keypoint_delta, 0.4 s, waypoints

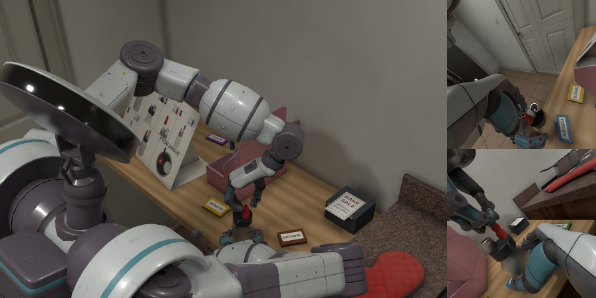R 19 1230 1181, 10 38 92, 99 0 -11, 59, tips 21 16 153, 30 96 154, 6 96 154. L 28 1092 1176, 0 100 2, 99 -1 17, 23, tips 21 -36 154, 34 -79 155, 9 -79 155. Base. Camera 1299, -2 60 80, 100 3 0

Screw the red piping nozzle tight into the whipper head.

R499500500515499498486499502t504535493i499478496m500489498 L497510501478500522518500474t501498500i500501500m500500500 B500500500
